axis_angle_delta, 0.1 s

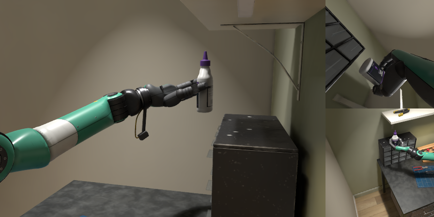R 393 724 397, 93 12 34, -13 99 0, 57, tips 22 19 153, 30 95 155, 6 96 155. Camera 624 -150 456, -38 92 -14, 92 38 0

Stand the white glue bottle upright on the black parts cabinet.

position: 1.5 0.2 0.6; rotation: 0.02 -0.98 0.21 0.4; gripper: 4.2; thumb: 0.0 1.8 -0.2; index: 0.0 -1.1 -0.1; middle: 0.0 -0.6 -0.1
